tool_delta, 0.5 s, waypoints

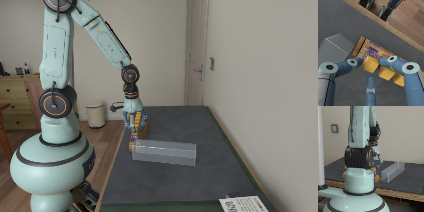R -119 417 818, 1 100 3, 0 -3 100, 38, tips 0 -27 146, 24 13 146, -24 13 146. Base. Camera 529, -1 36 93, 100 2 0

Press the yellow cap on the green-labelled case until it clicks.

R502567482502500499489t500506501i495497500m507496500 B500500500
